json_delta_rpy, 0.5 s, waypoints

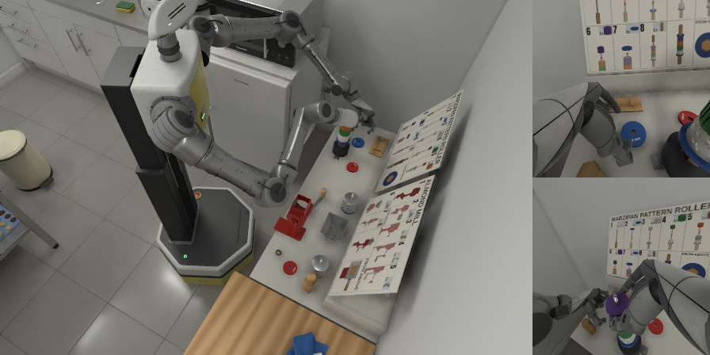R 685 114 1025, 19 67 -72, 96 -27 0, 28, tips 13 16 134, 17 73 135, 7 48 68, -11 47 60. L 772 195 855, -9 -50 -86, -98 17 1, 37, tips 13 -14 127, 16 -87 129, 7 -47 80, -11 -43 71. Base. Camera 406 -941 2064, -3 58 -81, 100 5 -1

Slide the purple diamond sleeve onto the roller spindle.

{"right": {"position": {"x": 0.0, "y": 0.2, "z": -0.1}, "rotation": {"roll": 0.0, "pitch": -0.1, "yaw": 0.0}, "grip": 0.13, "thumb": {"thumb_x": 0.0, "thumb_y": 16.0, "thumb_z": -1.8}, "index": {"index_x": 0.9, "index_y": -15.6, "index_z": -4.0}, "middle": {"middle_x": 0.0, "middle_y": -0.2, "middle_z": -0.2}, "ring": {"ring_x": 0.0, "ring_y": 0.1, "ring_z": 0.0}}, "left": {"position": {"x": -2.6, "y": -16.7, "z": -29.0}, "rotation": {"roll": -0.1, "pitch": -0.3, "yaw": 0.0}, "thumb": {"thumb_x": 0.1, "thumb_y": -0.1, "thumb_z": 0.0}, "index": {"index_x": -0.3, "index_y": 0.0, "index_z": -0.6}, "middle": {"middle_x": 0.1, "middle_y": -0.1, "middle_z": -0.6}, "ring": {"ring_x": -0.5, "ring_y": 0.0, "ring_z": -0.2}}, "base": {"forward": -0.2, "left": -0.1, "turn_left": 0.0}}
